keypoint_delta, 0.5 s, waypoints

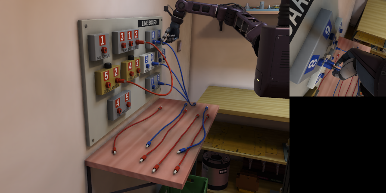R 98 151 1443, -65 65 -40, 30 70 65, 6, tips 10 27 104, 13 53 105, 6 37 53, -9 36 47, -18 35 43. Base. Camera 547, 0 30 95, 100 0 0

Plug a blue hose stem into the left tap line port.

R498501499502504503499497496t502503500i500496500m499500509r500497508l501497508 B500500500
